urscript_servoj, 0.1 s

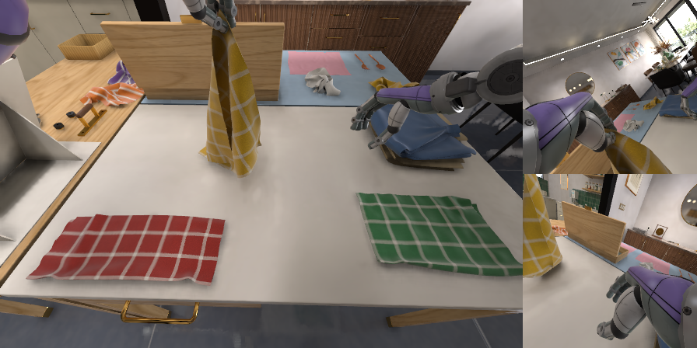R joints 95 70 -60 107 87 -54 22, 543 -235 959, -3 32 -95, 95 29 7, 47, tips 14 16 125, 21 77 125, 4 78 126, -13 78 122. L joints 117 49 -60 116 63 -57 37, 566 58 1159, 43 -31 -85, -69 49 -53, 0, tips 14 -44 122, 21 -55 125, 4 -56 124, -13 -52 122. Torso joints 375. Base. Head 0 50. Camera 180 0 1250, 64 0 -77, 0 -100 0
servoj([1.6596, 1.2200, -1.0464, 1.8643, 1.5149, -0.9423, 0.3828]) # right
rq_move(131) # right
set_thumb([0.014, 0.016, 0.125]) # right
set_index([0.021, 0.077, 0.125]) # right
set_middle([0.004, 0.078, 0.126]) # right
set_ring([-0.013, 0.078, 0.122]) # right
servoj([2.0500, 0.8540, -1.0488, 2.0273, 1.0943, -0.9984, 0.6468]) # left
rq_move(255) # left
set_thumb([0.014, -0.044, 0.122]) # left
set_index([0.021, -0.055, 0.125]) # left
set_middle([0.004, -0.056, 0.124]) # left
set_ring([-0.013, -0.052, 0.122]) # left
set_torso([0.375])
set_base([0.000, 0.000, 0.0000])
set_head([-0.0016, 0.8721])

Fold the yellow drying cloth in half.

servoj([1.6178, 1.2433, -1.0208, 1.8282, 1.6599, -0.9029, 0.3299]) # right
rq_move(130) # right
set_thumb([0.015, 0.016, 0.125]) # right
set_index([0.021, 0.078, 0.125]) # right
set_ring([-0.013, 0.077, 0.122]) # right
servoj([2.0550, 0.8809, -1.0227, 1.9928, 1.2538, -0.9470, 0.4889]) # left
set_thumb([0.017, -0.057, 0.117]) # left
set_index([0.020, -0.046, 0.122]) # left
set_middle([0.005, -0.053, 0.123]) # left
set_ring([-0.013, -0.053, 0.122]) # left
set_head([0.0004, 0.8694])
